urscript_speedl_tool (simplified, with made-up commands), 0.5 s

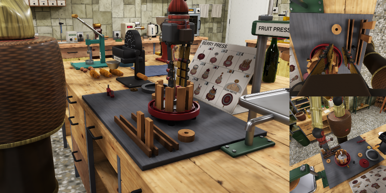R 101 211 819, 0 100 1, -87 0 -50, 28. Base. Camera 1234, 0 31 95, 100 0 0

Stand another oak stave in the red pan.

speedl(in_tool([0.019, 0.222, 0.043, 0.02, 0.00, 0.08]), a=5)
rq_move(201)
set_base([0.000, 0.000, 0.000])
